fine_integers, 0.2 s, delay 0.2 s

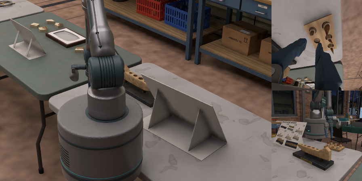R 145 437 120, 7 24 -97, -91 41 4, 32. Base. Camera -578 -1404 1229, 41 77 -49, 89 -46 0
14506,43656,11963,-15954,24715,2491,3187,0,0,0

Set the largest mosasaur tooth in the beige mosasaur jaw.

9471,41306,10969,-16220,26812,158,3133,-2,5,0
